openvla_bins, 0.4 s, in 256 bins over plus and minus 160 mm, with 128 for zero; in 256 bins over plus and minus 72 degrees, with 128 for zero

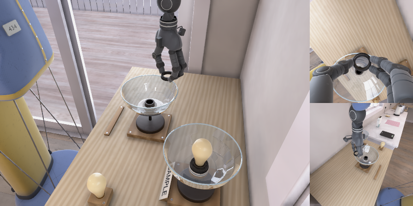R 49 -119 899, 2 78 63, 65 47 -60, 43, tips 0 -33 176, 15 33 178, -15 33 178. Base. Camera 713, -1 -78 -63

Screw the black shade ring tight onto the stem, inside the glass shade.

82 175 122 129 111 115 47 128 128 128 128 128 128 128 128 128 128 128 128
